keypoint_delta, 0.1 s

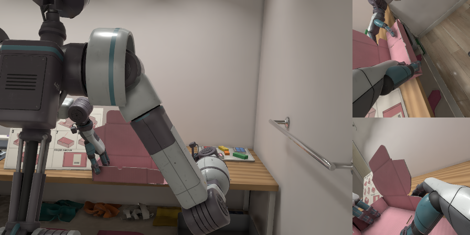R -72 489 1503, -88 47 -9, -20 -18 96, 89, tips 21 3 153, 30 113 154, 6 113 154. L -375 471 1437, -48 85 21, -87 -42 -25, 28, tips 89 -107 107, 43 -152 141, 11 -160 149. Base. Camera 1329, 1 17 98, 100 -3 0

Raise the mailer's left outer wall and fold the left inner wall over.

R514500498491490498504504511t500500500i500500500m500500500 L504514503487490492476494489t499500500i500500500m498499500 B500500500
